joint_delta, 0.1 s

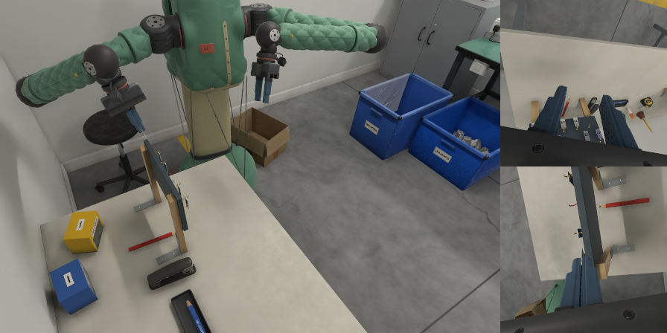R joints 72 68 -46 112 94 -97 -148, 709 -414 377, 25 24 -94, 21 -96 -19, 0. L joints 95 39 -77 126 79 -84 5, 651 8 348, 39 -26 -88, 92 17 36, 42. Torso joints 602. Base. Camera 1562 -408 985, -66 27 -70, 37 93 1

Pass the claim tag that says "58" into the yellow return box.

R504520484498415496499500 L505540481511498476440500 T499 B500500500
